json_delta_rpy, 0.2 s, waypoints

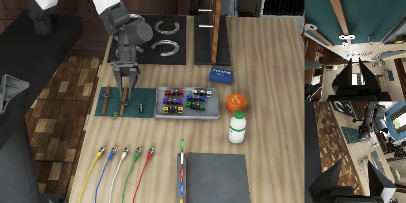R 218 -192 195, 67 53 -52, 72 -33 61, 75. L 460 -1 64, 15 -76 -63, 98 20 -1, 20. Camera 835 -1192 1004, -19 77 -61, 97 24 0

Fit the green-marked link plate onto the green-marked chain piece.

{"right": {"position": {"x": 0.0, "y": 0.1, "z": -0.1}}, "left": {"position": {"x": -17.1, "y": -14.5, "z": -10.0}, "rotation": {"roll": 0.0, "pitch": -0.4, "yaw": -7.8}}}
